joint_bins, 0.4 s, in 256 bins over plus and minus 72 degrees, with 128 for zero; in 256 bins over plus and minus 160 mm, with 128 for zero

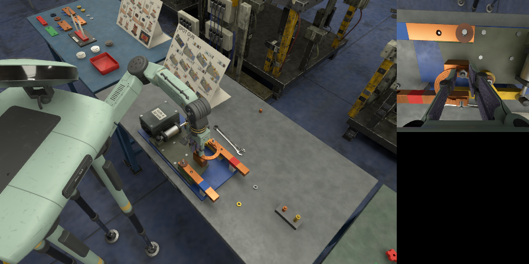R joints 12 111 76 112 -115 -94 -96, 351 -403 107, -1 0 -100, 52 85 0, 25. Torso joints 614. Base. Camera -237 -572 1005, 60 17 -79, 28 -96 0

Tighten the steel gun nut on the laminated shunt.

128 128 128 128 129 128 51 54 128 128 128 128
